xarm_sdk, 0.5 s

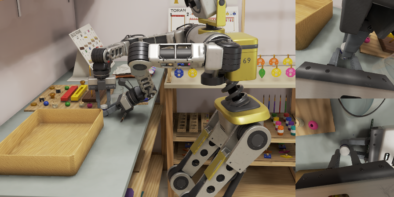R 475 -89 49, 0 0 -100, -99 11 0, 30. L 471 -89 16, 87 -17 -47, -19 -98 0, 31. Base. Camera 506 1539 591, -13 -94 -31, -99 14 -4
right.set_servo_cartesian([475.0, -88.9, 49.0, 180.0, -0.1, -96.1])
right.set_gripper_position(231)
left.set_servo_cartesian([470.8, -88.6, 16.4, -180.0, -62.1, -11.1])
left.set_gripper_position(240)
base.move(0.0, 0.0, 0.0)

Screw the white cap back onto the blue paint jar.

right.set_servo_cartesian([476.1, -89.4, 48.1, 180.0, -0.1, -98.8])
right.set_gripper_position(1)
left.set_servo_cartesian([471.3, -88.0, 16.5, -180.0, -62.0, -9.1])
left.set_gripper_position(3)
base.move(-0.2, 0.0, 0.0)
